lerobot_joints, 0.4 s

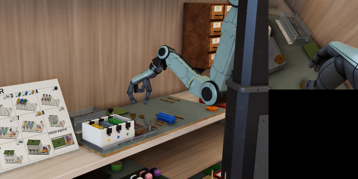R joints -22 11 105 23 -87 -36, 524 284 109, -1 0 -100, 46 89 -1, 36, tips 20 29 149, 31 84 150, 8 84 150, -13 49 80. Torso joints 701. Base. Camera -1117 628 579, 95 -18 -24, -19 -98 1
{"j1.pos": -22.2, "j2.pos": 11.1, "j3.pos": 104.9, "j4.pos": 23.1, "j5.pos": -86.9, "j6.pos": -35.6, "grip.pos": 31, "thumb_x.pos": 19.5, "thumb_y.pos": 28.7, "thumb_z.pos": 148.9, "index_x.pos": 30.9, "index_y.pos": 83.9, "index_z.pos": 150.1, "middle_x.pos": 7.8, "middle_y.pos": 83.9, "middle_z.pos": 149.6, "ring_x.pos": -13.2, "ring_y.pos": 48.7, "ring_z.pos": 79.9, "t1.pos": 701.1, "forward.pos": 0.0, "left.pos": 0.0, "turn_left.pos": 0.0}

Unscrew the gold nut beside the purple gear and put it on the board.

{"j1.pos": -28.3, "j2.pos": 6.6, "j3.pos": 110.9, "j4.pos": 10.6, "j5.pos": -82.0, "j6.pos": -15.3, "grip.pos": 32, "thumb_x.pos": 19.4, "thumb_y.pos": 28.0, "thumb_z.pos": 148.9, "index_x.pos": 30.7, "index_y.pos": 84.1, "index_z.pos": 150.0, "middle_x.pos": 7.7, "middle_y.pos": 83.9, "middle_z.pos": 149.6, "ring_x.pos": -13.3, "ring_y.pos": 48.9, "ring_z.pos": 79.2, "t1.pos": 701.1, "forward.pos": 0.0, "left.pos": 0.0, "turn_left.pos": 0.0}
